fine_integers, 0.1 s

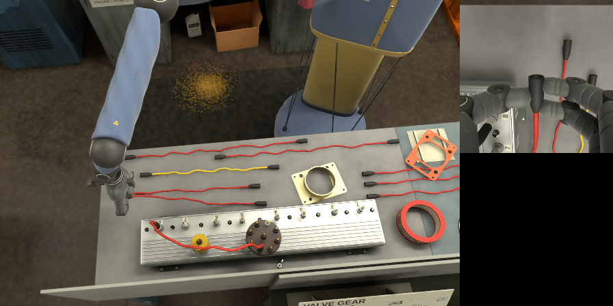R 973 -582 148, 6 -4 -100, -93 -37 -4, 9, tips 0 -17 157, 15 15 159, -15 14 159. Base. Camera 1197 -88 1350, -38 -17 -91, -34 94 -3
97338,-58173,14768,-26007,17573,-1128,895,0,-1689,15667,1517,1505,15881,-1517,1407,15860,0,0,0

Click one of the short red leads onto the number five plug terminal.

96812,-57186,19872,-25887,17700,-1420,0,0,401,14352,1517,-390,14855,-1517,-391,14838,-7,3,-5
